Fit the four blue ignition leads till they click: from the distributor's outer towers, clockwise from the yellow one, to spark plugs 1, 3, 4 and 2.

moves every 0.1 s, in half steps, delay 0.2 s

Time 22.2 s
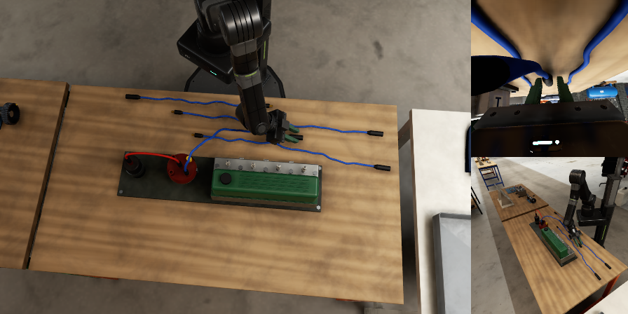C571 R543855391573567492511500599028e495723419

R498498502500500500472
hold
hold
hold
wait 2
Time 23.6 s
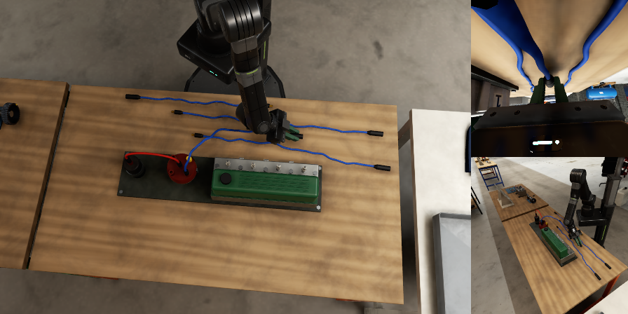C571 R543850390571570493510500600017e495721421

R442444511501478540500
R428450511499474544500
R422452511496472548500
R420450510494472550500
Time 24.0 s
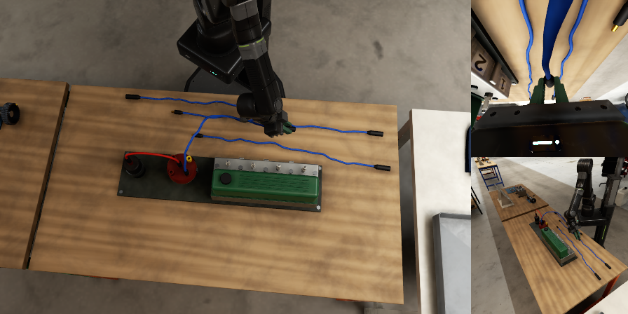C571 R533838392553585501497500600017e493708438

R418450510492470549500
R418448510490470549500
R421448506486470549500
R426450499484470548500
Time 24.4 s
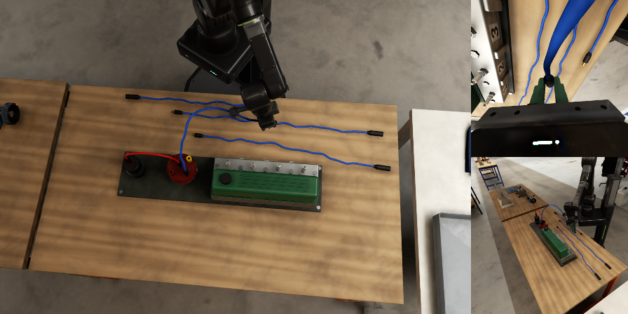C571 R516827394520598504476500597016e491701451

R447460485482466546500
R471470470481462542500
R500482454477458539500
R519490442476456535500
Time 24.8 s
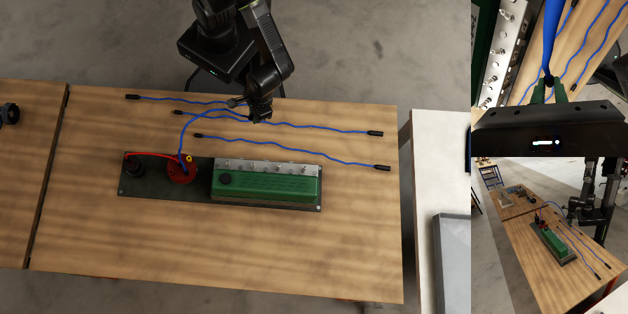C571 R503818392487599493454500589016e489698461

R530494435474454531500
R530496433473456527500
R519500430473462523500
R503506428476470517500
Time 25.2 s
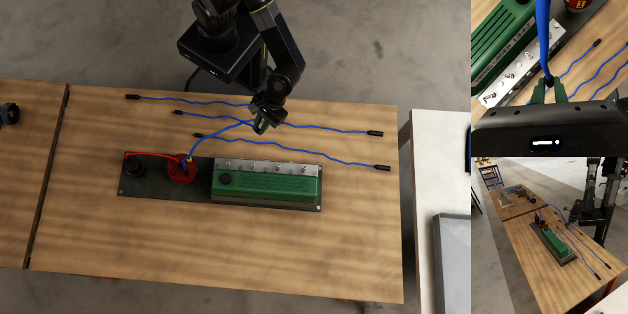C571 R507815380469590468428500570016e495700459

R482512431483482510500
R469516442489492505500
R466518451494498503500
R472518462
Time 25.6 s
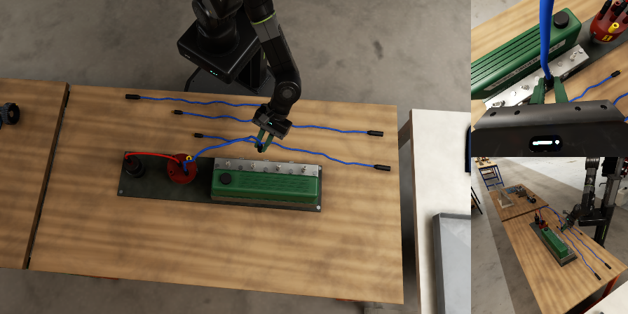C571 R507817365466580450417500555016e499703451

R484512480498500502500
hold
hold
R498498502
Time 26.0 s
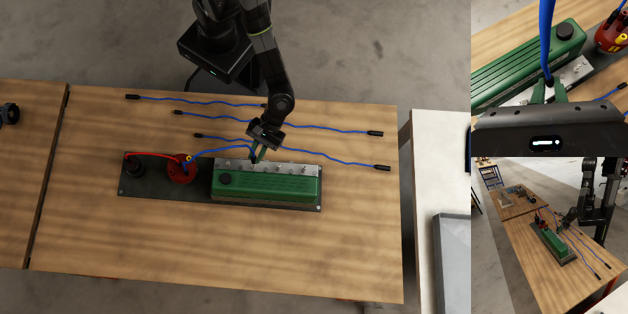C571 R503820358465578448416500555016e499706444

hold
hold
hold
R496498500
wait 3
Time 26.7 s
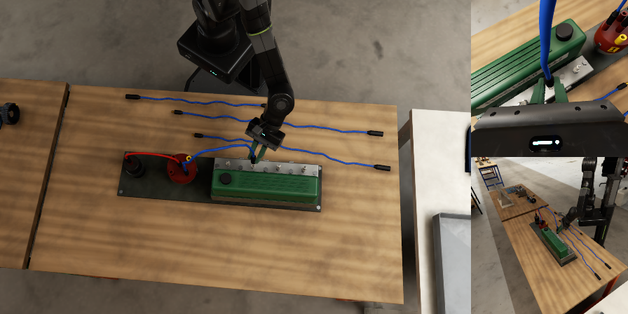C571 R502820358465578448416500555016e499707444

R500506502
R500512502500500498500
R500516502
R498516502
R498518500
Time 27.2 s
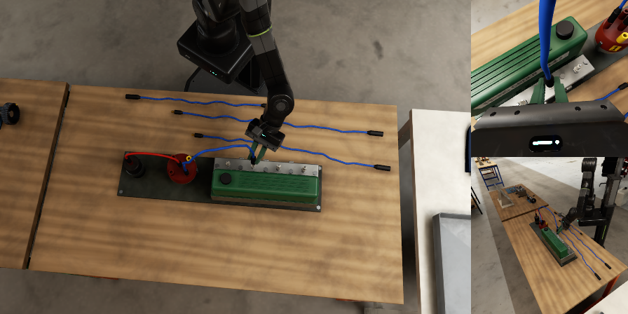C571 R502822358466578448417500555016e499707443

R500518500
R500522502
R500524502
R500528502
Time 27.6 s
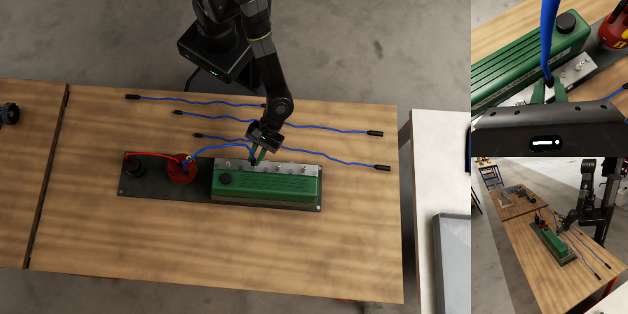C571 R502826358466578448417500555016e500709440

R500528502
R498524502
hold
hold
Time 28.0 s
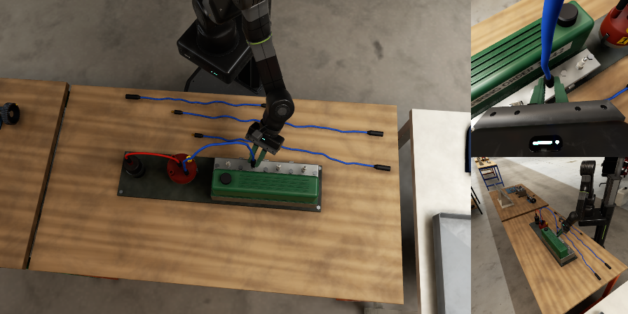C571 R502830358465577447417500555016e501711437

R498504502
R498496502
R498494502
hold
hold
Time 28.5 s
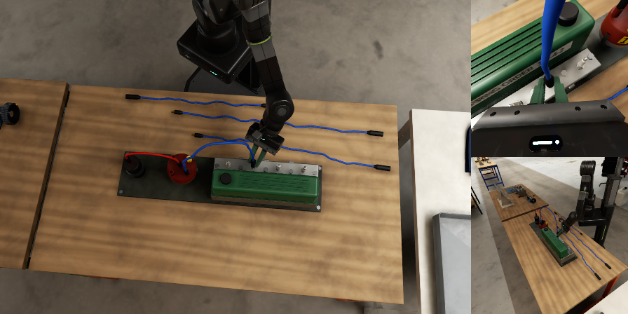C571 R502830358466578448416500555016e501711438

R500494502498500500512
hold
R500494502500500500500
hold
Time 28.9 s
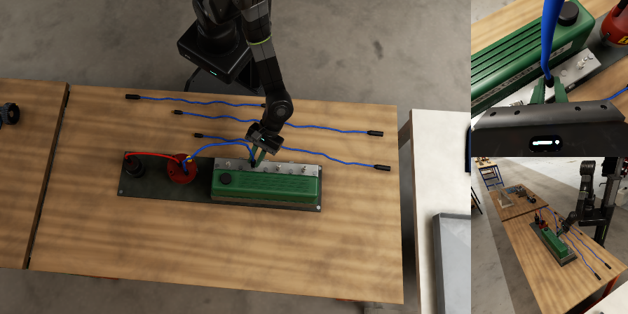C571 R502830358466578448416500555016e501711438

hold
hold
hold
hold
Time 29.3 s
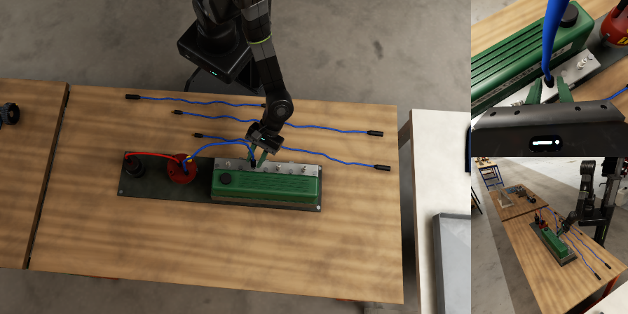C571 R503829358466578448416500555028e501710438

hold
R515488526
R534476555502500498500
R552472583505500495500
R560476598509500493500
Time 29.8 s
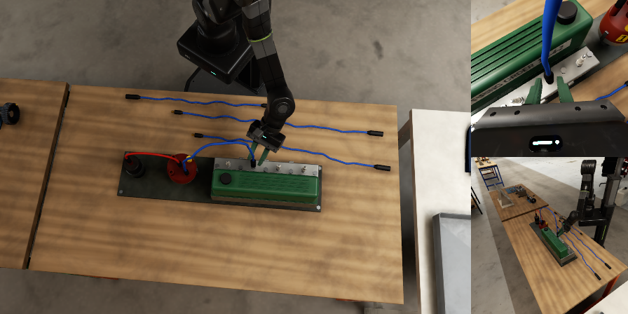C571 R505828361466579448416500555028e501710440

R564480605513500494500
R554484605516496498500
R508490598521486509500
R453496587525476523500
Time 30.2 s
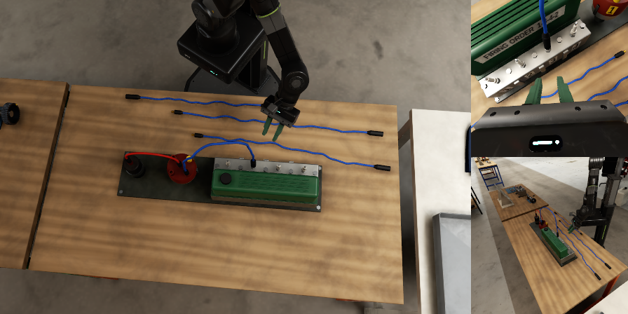C571 R519823384470584455416499554028e504702458

R407502565524468533500
R385506546524464537500
R375508537525464539500
R375508537530464538500
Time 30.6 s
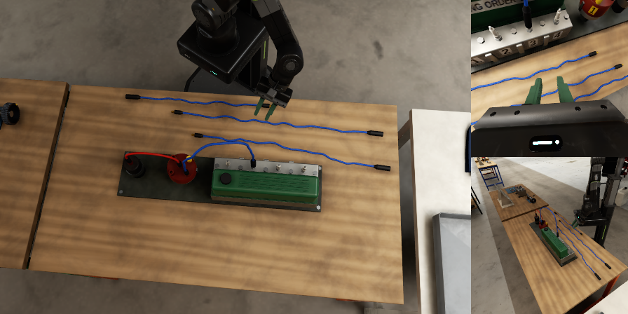C571 R507822398463584461410477536028e499699464

R374508539534462538500
R374506539536462537500
R374506539538462535500
R376508539541462531500
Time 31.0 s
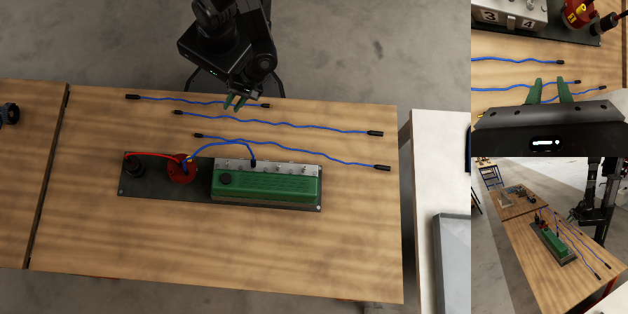C571 R480824406450580467415447502028e492697464

R376508539543462529500
R376508539545464526500
R378508539548464522500
R380508540550462520500
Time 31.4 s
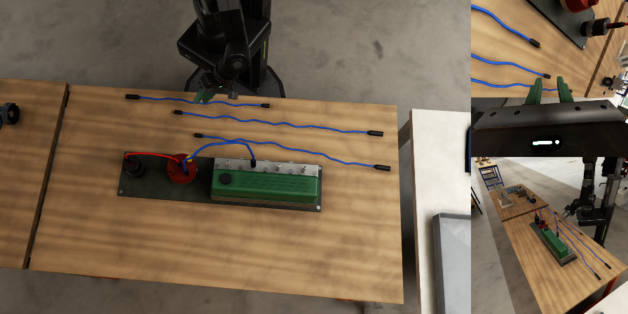C571 R454826414441577476433436461028e484697462

R384508538550464516500
R384508538551466512500
R384508538549466508500
R384508538550464506500
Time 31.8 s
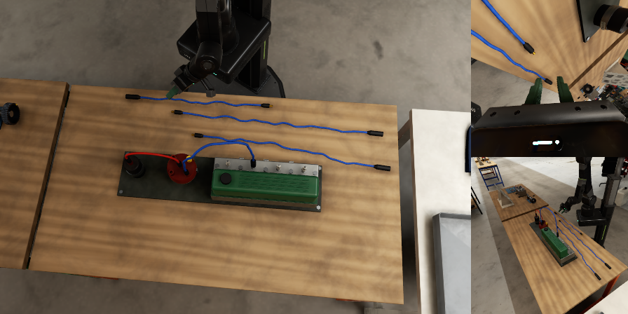C571 R429828423436576487456451425028e471697458

R382508538552464504500
R384512538554466505500
R406534531543474513500
R433558520530484522500
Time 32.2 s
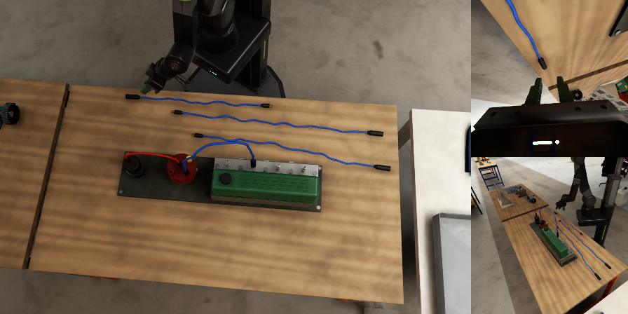C571 R405830431435576500480483403028e455699457

R463564508515492522500
R486554502506498517500
R500530502501500510500
hold
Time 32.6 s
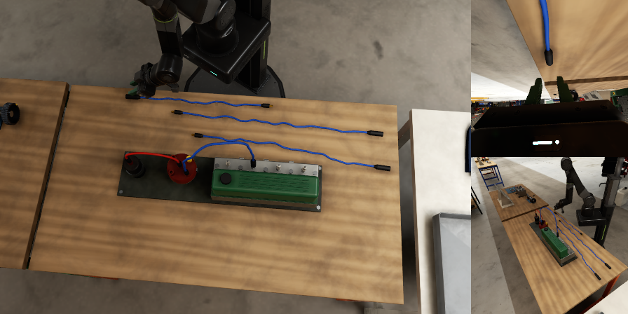C571 R392842435425566507491500400028e432714439

hold
hold
hold
hold
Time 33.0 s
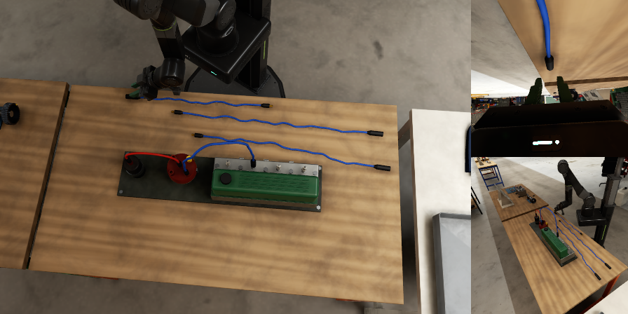C571 R392844435424565507491500400028e431716436

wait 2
R504498502
hold
R502500500
R500500500
R498508500
R494524501500502502500
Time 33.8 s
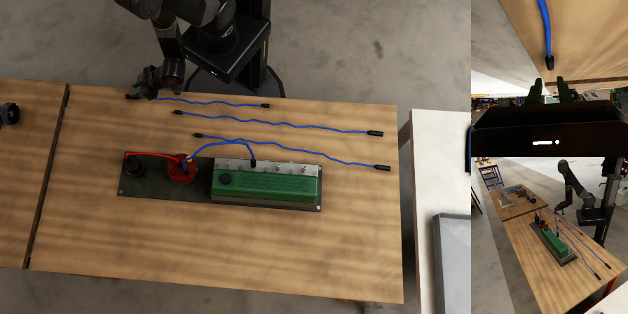C571 R393844435424565507491500400028e431715436

R488536501500504504500
R488536501
R488532501
R490528503
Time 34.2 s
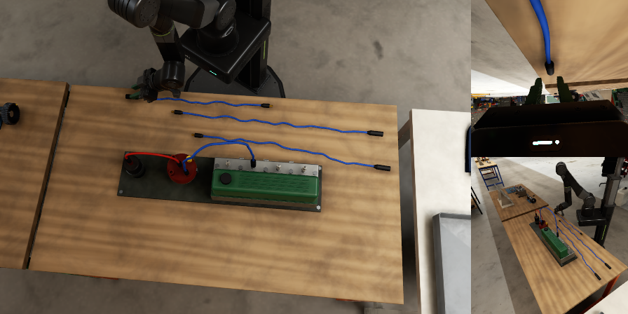C571 R391849434423563508490500401028e425723430

R492522503
hold
hold
hold
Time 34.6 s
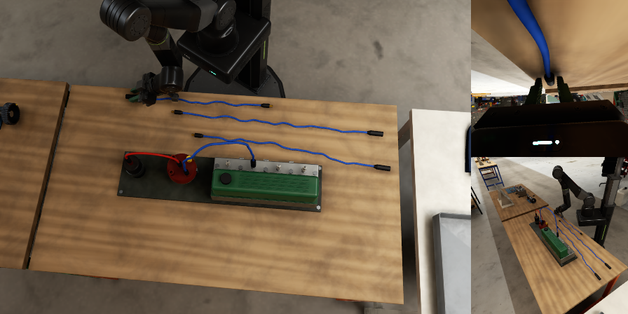C571 R389854435423563508490500401028e420728428

hold
R502500502500500500472
hold
hold
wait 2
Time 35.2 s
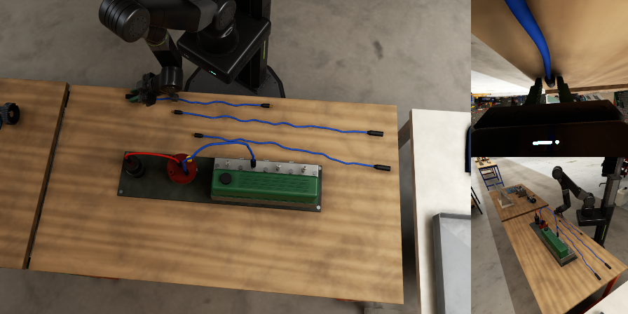C571 R389855435423563508490500401018e419728428

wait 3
R504470500500500496500
R506442503499502490500
R511428507498510486500
R519428510498516486500
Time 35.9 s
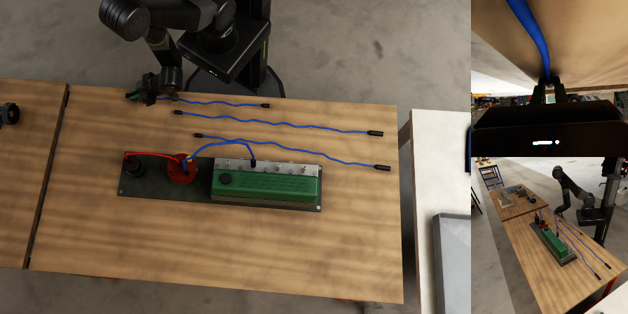C571 R389853435424564508490500401016e421725430

R525436511498522486500
R529444514497526488500
R531448514497528488500
R533448514496528487500
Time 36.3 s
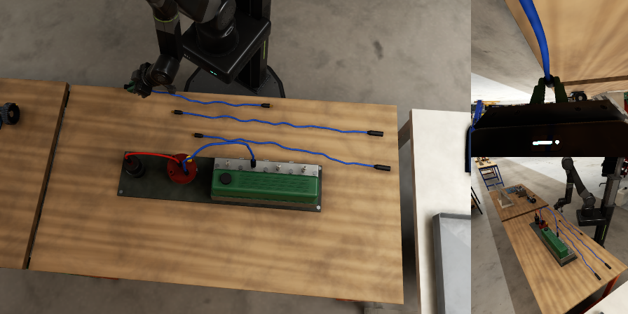C571 R393837437433573516477500403016e444705447

R535444514496532487500
R538436517494536485500
R548422520492542483500
R556408523488550480500
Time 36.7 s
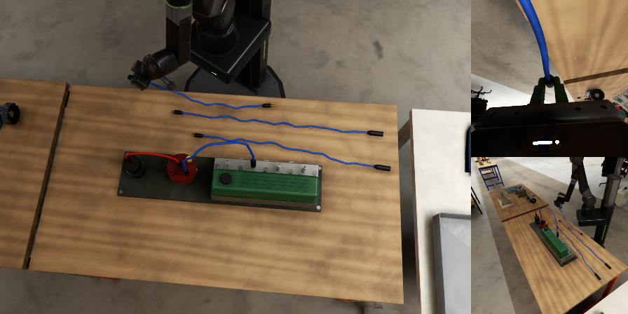C571 R399827439443579525459499409016e455699456

R562400524485554478500
R564400520482556480500
R571406511482560482500
R579420496482562484500
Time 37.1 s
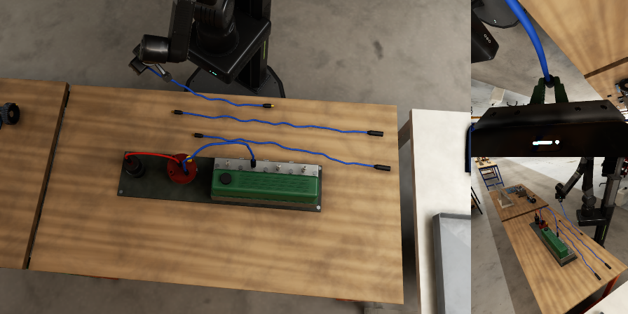C571 R410808443465588532431499427016e467693479

R592452469481560488500
R603482448481558490500
R607498437481556494500
R605502432480556496500
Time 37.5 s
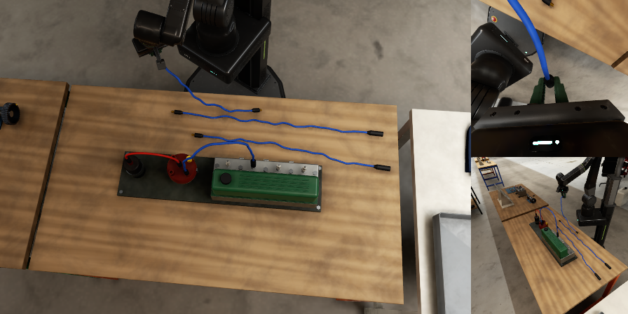C571 R427792442488595528407499463016e473692496

R605504432480556498500
R603506432482556498500
R601506432482556500500
R601506430479554504500
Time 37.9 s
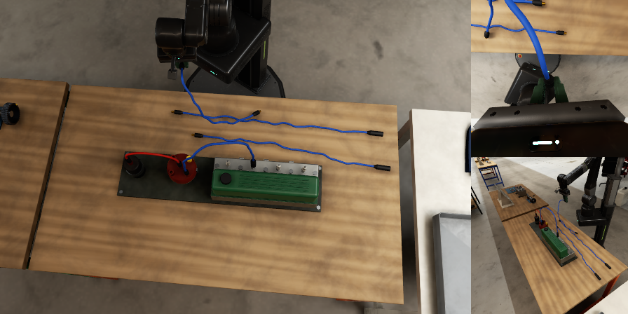C571 R450792428499599516400499502016e471692498

R598508427477552507500
R590516422475548509500
R571532412468534514500
R552548404461520521500
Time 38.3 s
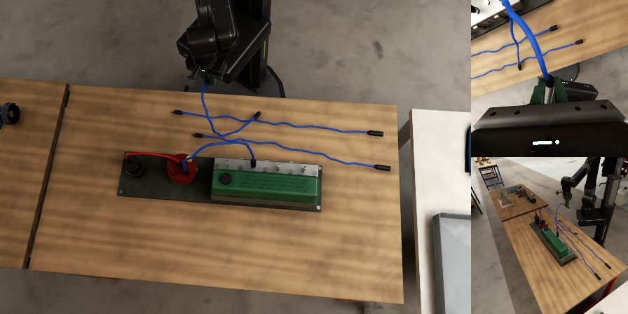C571 R472794413500600501408499540016e470692494

R538556400456510527500
R532558403454504529500
R529552411459500525500
R524546420463498522500
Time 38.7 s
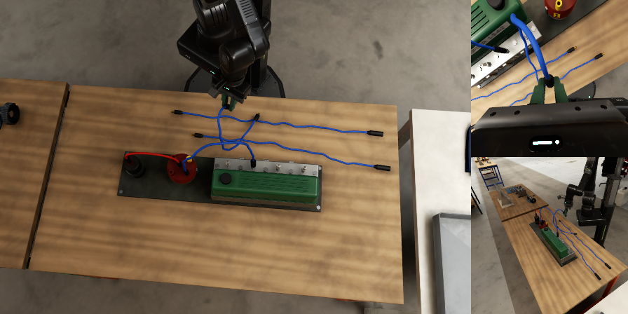C571 R484803393484596477417499555016e476693479

R509540427470498518500
R493536429476498515500
R476530433483498510500
R467524440489500505500
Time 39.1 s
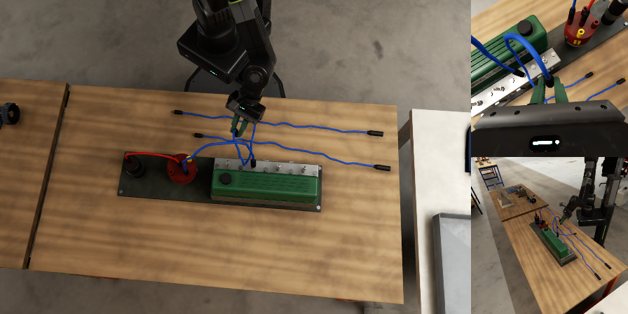C571 R489813376469583454417499555016e487697461

R466520451494500503500
R473518460496500503500
R485512478
hold
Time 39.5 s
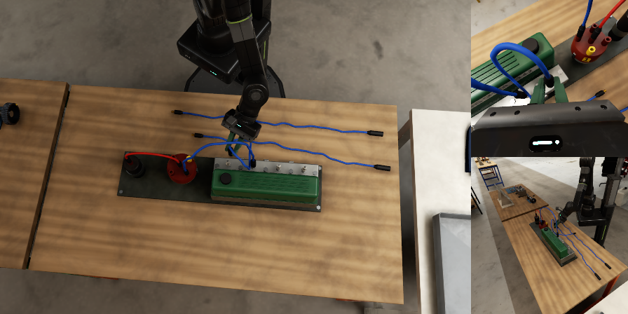C571 R484818363465577447417500555016e488702448

hold
hold
hold
hold
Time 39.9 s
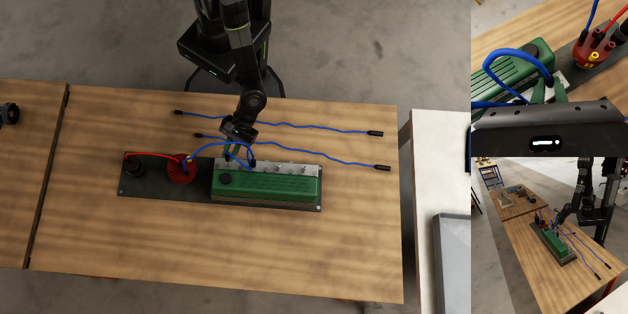C571 R482820360464576446417500555016e487703445

R498498502
R496498501
hold
hold
hold
